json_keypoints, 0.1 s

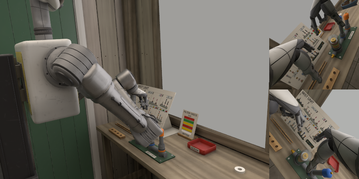R 521 119 203, 0 0 -100, 94 33 0, 104, tips 9 -9 133, 26 111 135, 6 112 135, -11 43 72. L 502 270 183, 4 -3 -100, -86 50 -5, 104, tips 9 10 133, 26 -112 135, 6 -113 135, -11 -43 71. Base. Camera -111 -901 585, 50 84 -21, 85 -53 -7
{"right": {"points": [521.5, 118.7, 322.5, 463.0, 98.6, 202.5, 579.8, 139.4, 202.5], "thumb": [8.8, -9.3, 133.3], "index": [25.8, 111.4, 135.2], "middle": [6.5, 111.8, 135.3], "ring": [-10.5, 43.0, 71.7]}, "left": {"points": [496.6, 273.5, 302.7, 448.3, 300.9, 179.6, 555.2, 239.1, 186.0], "thumb": [8.7, 10.1, 133.0], "index": [25.8, -112.4, 134.9], "middle": [6.5, -112.6, 135.3], "ring": [-10.6, -43.1, 71.1]}, "base": [0.0, 0.0, 0.000]}

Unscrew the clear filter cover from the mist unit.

{"right": {"points": [520.9, 117.7, 315.8, 468.1, 103.9, 195.8, 573.6, 131.8, 195.8], "thumb": [8.9, -1.0, 134.9], "index": [25.8, 108.2, 136.4], "middle": [6.5, 107.4, 135.8], "ring": [-10.5, 43.0, 70.2]}, "left": {"points": [496.6, 273.6, 302.8, 448.2, 301.0, 179.8, 555.1, 239.2, 186.1], "thumb": [8.8, 10.0, 133.1], "index": [25.9, -112.5, 134.8], "ring": [-10.5, -42.9, 71.3]}}
